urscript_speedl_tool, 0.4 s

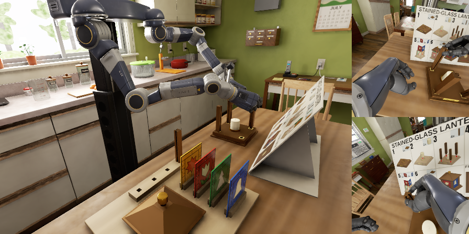R 330 292 811, 51 58 64, 76 5 -65, 3, tips 14 33 124, 16 59 126, 7 43 69, -10 40 62, -19 36 59. L 315 341 974, -19 73 -65, -96 -1 28, 16, tips 15 -31 124, 21 -62 126, 4 -62 125, -12 -63 122, -28 -65 109. Base. Camera 439, -2 39 92, 100 5 0

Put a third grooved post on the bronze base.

speedl(in_tool([-0.020, 0.002, 0.012, 0.00, 0.00, 0.00]), a=5) # right
rq_move(255) # right
set_thumb([0.000, 0.000, 0.000]) # right
set_index([0.000, 0.000, 0.000]) # right
set_middle([0.000, 0.000, 0.000]) # right
set_ring([0.000, 0.000, 0.000]) # right
set_little([0.000, 0.000, 0.000]) # right
speedl(in_tool([0.000, 0.000, 0.000, 0.00, 0.00, 0.00]), a=5) # left
rq_move(213) # left
set_thumb([0.000, 0.000, 0.000]) # left
set_index([0.000, 0.000, 0.000]) # left
set_middle([0.000, 0.000, 0.000]) # left
set_ring([0.000, 0.000, 0.000]) # left
set_little([0.000, 0.000, 0.000]) # left
set_base([0.000, 0.000, 0.000])
